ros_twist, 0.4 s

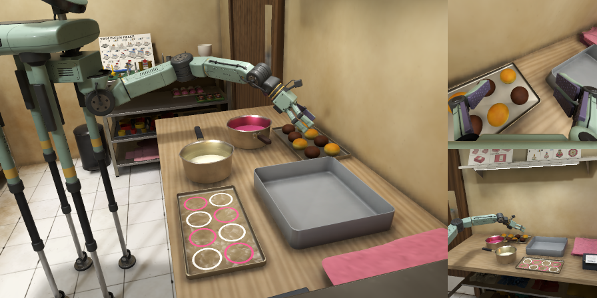R 1025 -173 129, 71 -32 -63, -32 -94 11, 114. Base. Camera 780 -1249 556, -5 90 -43, 100 3 -5

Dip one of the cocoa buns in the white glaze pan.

twist: {linear: {x: 0.000, y: 0.000, z: 0.000}, angular: {x: 0.00, y: 0.00, z: 0.00}}
gripper: {position: 0.067}
cmd_vel: {linear: {x: 0.000, y: 0.000}, angular: {z: 0.000}}
